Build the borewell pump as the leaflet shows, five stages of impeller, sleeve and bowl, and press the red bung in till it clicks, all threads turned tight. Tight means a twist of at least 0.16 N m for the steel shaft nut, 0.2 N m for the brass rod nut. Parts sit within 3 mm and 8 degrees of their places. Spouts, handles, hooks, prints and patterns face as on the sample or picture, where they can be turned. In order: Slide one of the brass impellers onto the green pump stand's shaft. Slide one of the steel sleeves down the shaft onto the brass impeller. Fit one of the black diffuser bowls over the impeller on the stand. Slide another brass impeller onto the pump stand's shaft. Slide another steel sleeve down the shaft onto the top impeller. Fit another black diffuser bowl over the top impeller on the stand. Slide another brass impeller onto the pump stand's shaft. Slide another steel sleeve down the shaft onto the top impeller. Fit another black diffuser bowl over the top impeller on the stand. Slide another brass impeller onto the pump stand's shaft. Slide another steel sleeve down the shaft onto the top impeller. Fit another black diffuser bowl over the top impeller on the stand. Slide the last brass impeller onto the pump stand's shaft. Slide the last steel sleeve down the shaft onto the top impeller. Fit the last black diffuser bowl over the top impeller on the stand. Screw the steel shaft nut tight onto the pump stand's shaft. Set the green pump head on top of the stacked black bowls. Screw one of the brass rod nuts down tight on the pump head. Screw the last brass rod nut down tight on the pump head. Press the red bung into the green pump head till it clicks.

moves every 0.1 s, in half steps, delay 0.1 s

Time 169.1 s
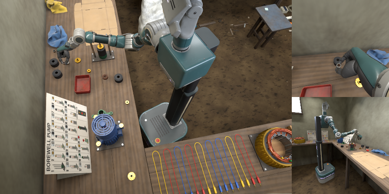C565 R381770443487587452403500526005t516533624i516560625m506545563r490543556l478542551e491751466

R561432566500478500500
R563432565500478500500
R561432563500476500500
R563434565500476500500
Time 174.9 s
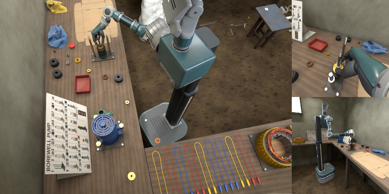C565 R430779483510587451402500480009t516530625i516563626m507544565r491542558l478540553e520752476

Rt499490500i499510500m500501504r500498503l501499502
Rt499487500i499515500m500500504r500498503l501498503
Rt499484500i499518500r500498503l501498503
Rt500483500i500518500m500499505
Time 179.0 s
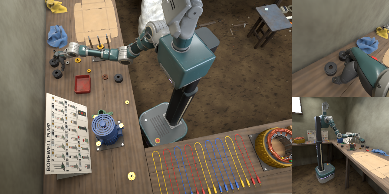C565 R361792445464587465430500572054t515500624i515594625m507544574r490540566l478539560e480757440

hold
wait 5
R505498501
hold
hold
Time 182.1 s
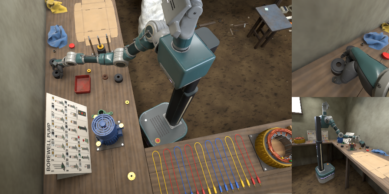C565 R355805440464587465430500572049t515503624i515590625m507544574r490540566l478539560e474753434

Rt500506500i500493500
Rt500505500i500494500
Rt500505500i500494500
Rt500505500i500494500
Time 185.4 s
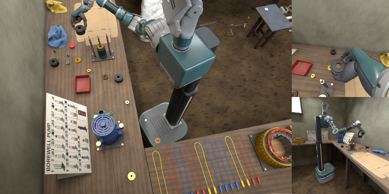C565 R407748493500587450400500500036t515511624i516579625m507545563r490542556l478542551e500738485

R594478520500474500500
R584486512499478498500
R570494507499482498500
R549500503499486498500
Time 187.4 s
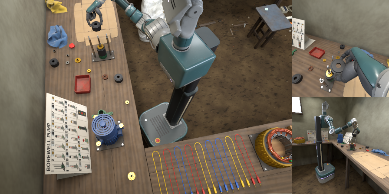C565 R429745493510587451402500480036t515511624i516579625m507545563r490542556l478542551e511740487

R507506446
R507508449
R507512461
R503516475
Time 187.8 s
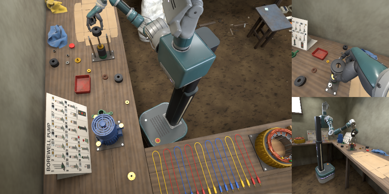C565 R430747484510587451402500480036t515511624i516579625m507545563r490542556l478542551e514744483

R503518489
R502522496
R503528498
R502536496
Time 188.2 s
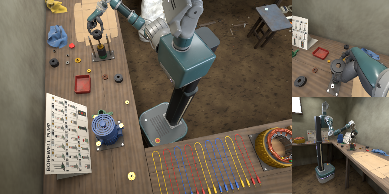C565 R430752483510586451402500480036t515511624i516579625m507545563r490542556l478542551e515746481

R501546497
R500556500
R502564499
R502566499
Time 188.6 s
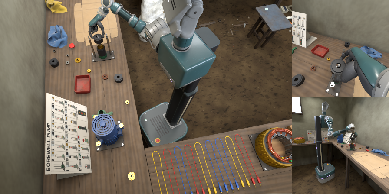C565 R430763483510586451402500480036t515511624i516579625m507545563r490542556l478542551e517749478

R501562497
R501556497
R499544498
R498530497
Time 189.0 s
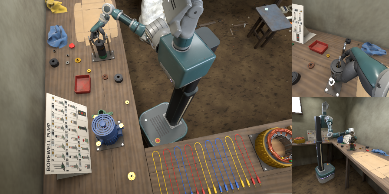C565 R430775482510586451402500480036t515511624i516579625m507545563r490542556l478542551e518752475

R499516494
R505506492
R509504495
R512504500
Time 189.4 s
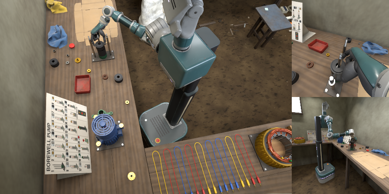C565 R430777482510587451402500480036t516511624i516580625m507545563r490542556l478542551e519753474

R508504505
R504504507
R499504505
R494504501
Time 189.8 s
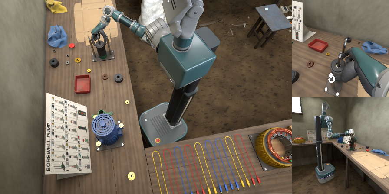C565 R430778483510587451402500480036t517512624i516580625m507545563r490542556l478542551e519752475

R492504495
R495498491
R500498488
R503500489
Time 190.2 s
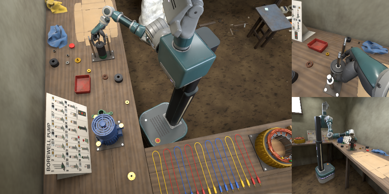C565 R430778483510587451402500480036t515511624i515579625m507545563r490542556l478542551e519753474

R508500493
R508500498
R505502501
R502502503
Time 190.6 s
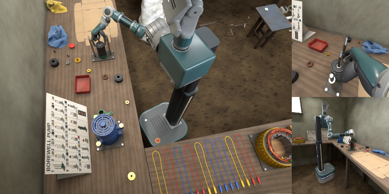C565 R430779482510587451402500480036t514511624i515580625m507545563r490542556l478542551e519753474

R499500503
R496500500
R495500496
R499500494
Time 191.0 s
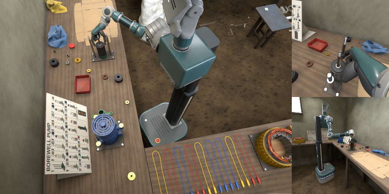C565 R430779483510586451402500480036t515511624i516579625m507545563r490542556l478542551e518753474

R501502495
R502506496
R503506498
hold
R502506496
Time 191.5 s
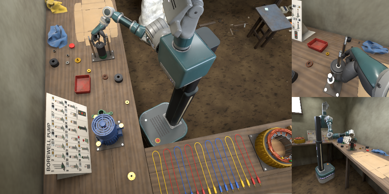C565 R430779483510587451402500480036t516511624i516579625m507545563r490542556l478542551e519753474

hold
Rt501517498i501485498r500501500
Rt500506500i500495500
Rt500499500i500501500r500499500
Rt500499500i500501500r500499500
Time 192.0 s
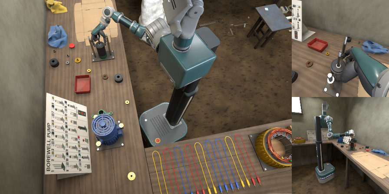C565 R430779483510587451402500480038t516510624i516581625m507545563r490543556l478542551e519753474

Rt500498500i500502500
Rt500498500i500502500
Rt500496500i500504500
hold
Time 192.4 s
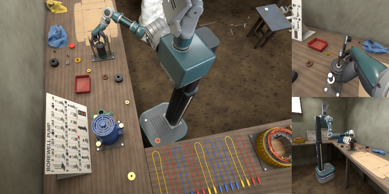C565 R430780482510586451402500480042t516507624i515583625m507545563r490542556l478542551e519753474

Rt500499500i500503500m500499503r500499502l500499501
Ri500503500
Ri500503500
Ri500503500r500500501l500500501
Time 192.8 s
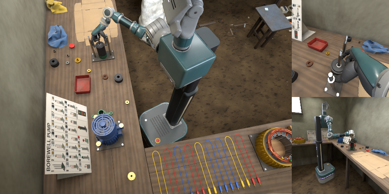C565 R430780483510586451402500480043t516506624i515585626m507544566r490541558l478541552e519753474

Ri500503500
R501496497i500503500
hold
R500494500i500503500
R499492505
R498490515i501503499
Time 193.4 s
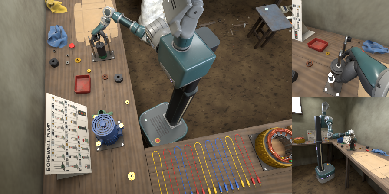C565 R430779483510586451402500480044t516506624i515587626m507544566r490541558l478541552e519753474

R495490526
R492488537t499500500i500499500m500500503r500500502l501499502
R491488543m500500506r500500504
R491488543t499501500m500500506
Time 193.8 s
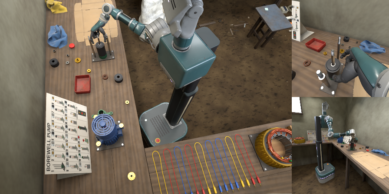C565 R428777490510586451402500480045t516506624i516588625m507544569r490541560l478540554e515749478

R493490539i499499500m500500505l501498503
R496492528r500500502l501498503
R498496515r500500502
R500498504m500500501r500500502l500500502
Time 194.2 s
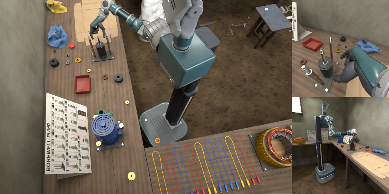C565 R427776497510586451402500480043t515507624i515587625m507544573r490541563l479538557e512746481

Rr500500502
R502498499
Rl500500501
Rr500500501
Rt500498500i500503500
Rt500492501i500509501
Rt500486500i501515500
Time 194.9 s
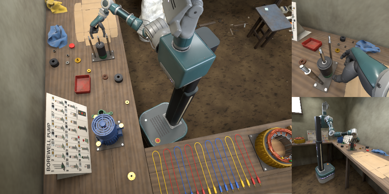C565 R427776497510586451402500480045t515506624i515589625m507544574r490541566l479538559e512746482

Rt500484498i501515498l500501501
Rt500489498
hold
hold
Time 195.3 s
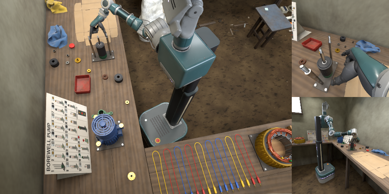C565 R427776497510586451402500480071t515488623i515605624m507544574r490541566l478539560e512746482

Rt500499500
R501498497t500506501i500498501
R496490498t500511501i500492501
R493478500500502500500t500514501i499489501
R484460500500504500500t500511501i499488501
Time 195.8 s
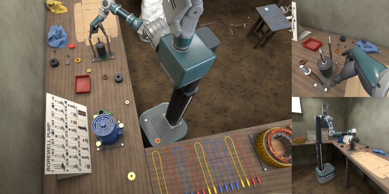C565 R426775497510586451402500480062t515494624i515600625m507544574r490541566l478539560e511745482

R477444500500508500500t500506499i500487492
R466424495501512502500t500502497i500487487
R461412486500516500500t500505493i501488483
R460406473500522500500t500510486i501490489
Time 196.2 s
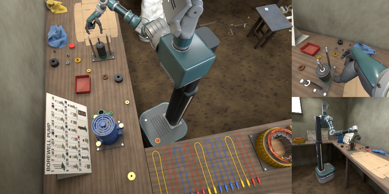C565 R420762497506587450401499487043t515504624i515582615m507544574r490541566l478539560e507742484

R461408458500526500500t501510484i502490495
R464416440500530500500t501510488i502490499
R469428425500532500500t501511494i501495500
R476446414500534500500t501510498i500495500
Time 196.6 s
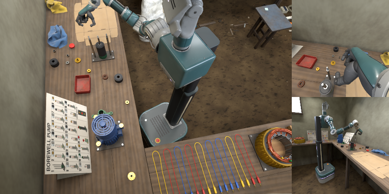C565 R412744488497587450400500506024t516517608i517569608m507544574r490541566l478539560e505742484

R482458408500534500500t501506500i500499500
R488472414498530501500t500499499i501496498m500500499r500500499l501500499
R492480428498524501500t499496500i500499500m499500500r500499500l501500500
R495490449498518501500t500502500
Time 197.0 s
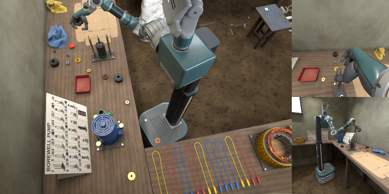C565 R408736470486587452404500528016t517524606i518566607m507544574r490541566l479539559e504745480

R499494468500510500500m500500501
R501498483500504500500
Rt500501499i500498499
Rt500505498i501494498m500500498r500501498l500500498
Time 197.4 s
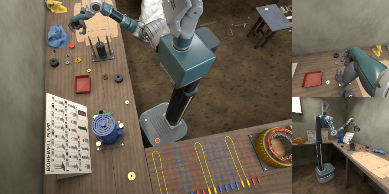C565 R407735464482587453406500535014t517526607i517566608m506544574r490540566l479539560e504746479

Rt500501500i500499500m499500500r500501500l499500500
Rt501505499i501496499m500500499r500500499l500500499
Rt500500501i499503501m500500501r500500501l500500501
R504500500
Ri499503501
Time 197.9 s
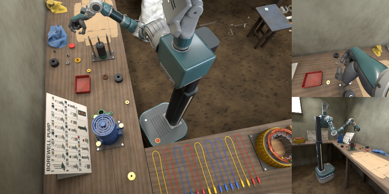C565 R407735464482587453406500535009t517530606i518563607m506543573r490540565l479539559e504746479

Rt500499500
hold
hold
B499500504
B498501514
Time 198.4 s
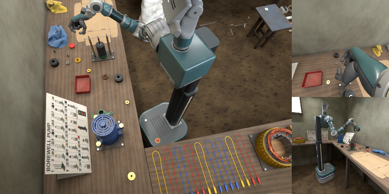C565 R407735464483587453406500534011t517529606i517565608m506544574r490540566l479539560e504746479

B496502529
B495503545
B493503558
B491504567
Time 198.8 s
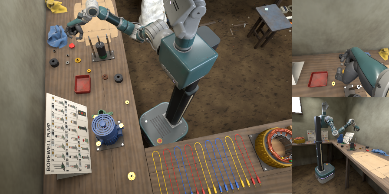C565 R402735447488587451403500523011t517529606i517565608m506544574r490540566l479539560e497746473

B490504573
B490505576
B490504575
B491504571
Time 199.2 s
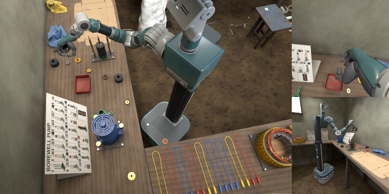C565 R399735413499587450400500502011t517529606i517565608m506544574r490540566l479539560e486746459

B492503564
B493503554
B495503541
B497502527
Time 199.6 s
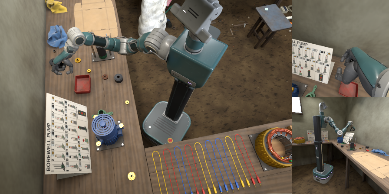C565 R401735388507587451401500486011t517529606i517565608m506544574r490540566l479539560e479746447

B499501512
B499501510
B498502519
B497504537
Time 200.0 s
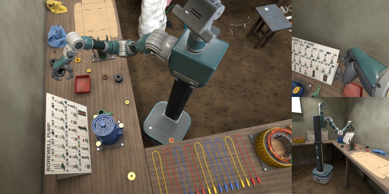C565 R402735381509587451402500482011t517529606i517565608m506544574r490540566l479539560e478746443

B496506552
B495508563
B494509570
B493510575
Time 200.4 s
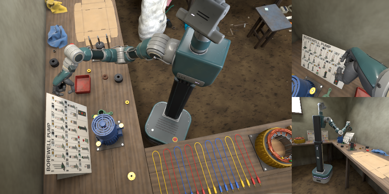C565 R411735354517587453406500465011t517529606i517565608m506544574r490540566l479539560e475746428

B493509576
B493509573
B494508567
B495507557
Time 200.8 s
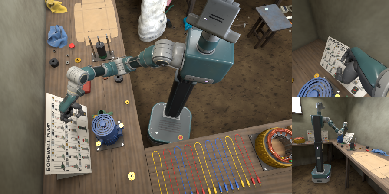C565 R428735322527587458416500446011t517529606i517565608m506544574r490540566l479539560e475746408

B496505545
B498504531
B499502516
hold
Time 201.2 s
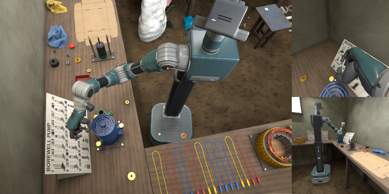C565 R438735309531587461422500438011t517529606i517565608m506544574r490540566l479539560e476746399

hold
hold
hold
hold
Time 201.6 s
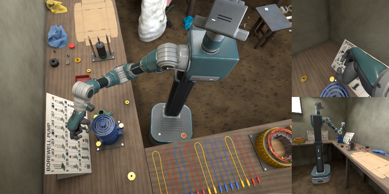C565 R438735309531587460421500438011t517529606i517565608m506544574r490540566l479539560e476746400

R509504495500502500500
R513510487500504500500
R524520474500508500500
R535530465500514500500
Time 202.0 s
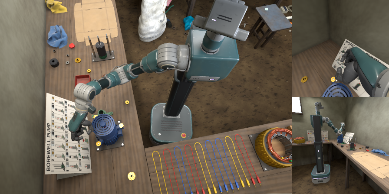C565 R440738307530587460420500441011t517529606i517565608m506544574r490540566l479539560e477747399

R549540454500518500500
R560548445500522500500
R568554443500526500500
R572558445498528501500
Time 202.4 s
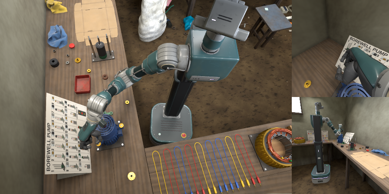C565 R451747296523587456411500454011t517529606i517565608m506544574r490540566l479539560e484753394

R575562450500528500500
R574564456500528500500
R569570459500528500500
R565576461500528500500
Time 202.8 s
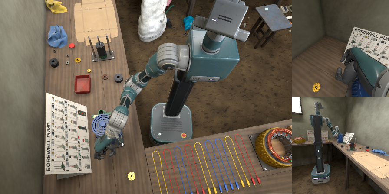C565 R465761285514587452404500472011t517529606i517565608m506544574r490540566l479539560e497761387

R561582466500526500500
R559584469499524503500e571526483
R556588476499524503500e567522488
R554588481500524500500e549514492
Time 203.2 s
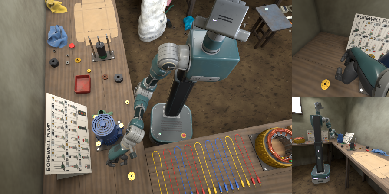C565 R477779278504587450400499490011t517529606i517565608m506544574r490540566l479539560e512767383

R556588488500522500500e527506495
R551584492500520500500e510502497
R547574497500518500500e504500495
R538560501500514500500e496498493
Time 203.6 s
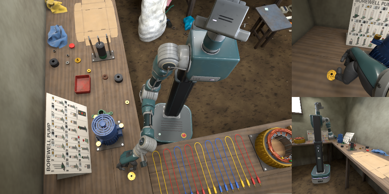C565 R487796276497587450400500505011t517529606i517565608m506544574r490540566l479539560e516768382

R527540502500510500500e497498495
R518524503500506500500
R511510503
hold
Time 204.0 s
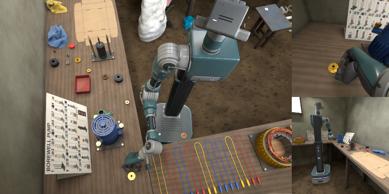C565 R491803276494586450401499510011t517529606i517565608m506544574r490540566l479539560e517768381

hold
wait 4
R499498503
hold
hold
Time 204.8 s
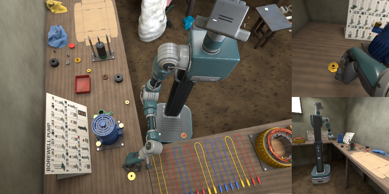C565 R491803276495587450400500510011t517529606i517565608m506544574r490540566l479539560e516768381

R501498502
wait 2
R502502496500502500500
R502508492
R503514482500504500500
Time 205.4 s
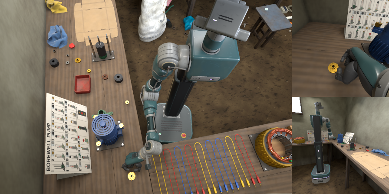C565 R490803275494587450401500511011t517529606i517565608m506544574r490540566l479539560e517768380

R503520475500504500500e491496470
R502526473500504500500e479492466
R499528479500504500500e485494472
R502524487500504500500e498496480
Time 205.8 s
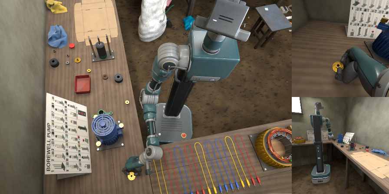C565 R490809270493587451401500514011t517529606i517565608m506544574r490540566l479539560e515767374

R503518493
R502512499
R503506501
R501502502
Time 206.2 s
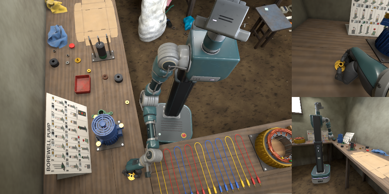C565 R490812269492587451401500515011t517529606i517565608m506544574r490540566l479539560e516767373

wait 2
Rt500505500i500495500
R501498502
hold
Ri501495500
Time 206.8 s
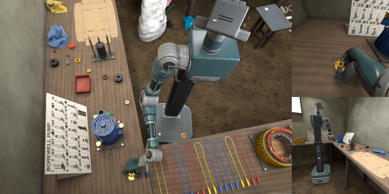C565 R490812269492587451401500515005t517532606i518562608m506543574r490540566l479539560e516767373

R502498503t500498499i500498499
Rt501501498i501496497m500500498r500500498l500500498
Rt501505497i501494496m500500497r500500497
Rt501507497m500500497l501500497
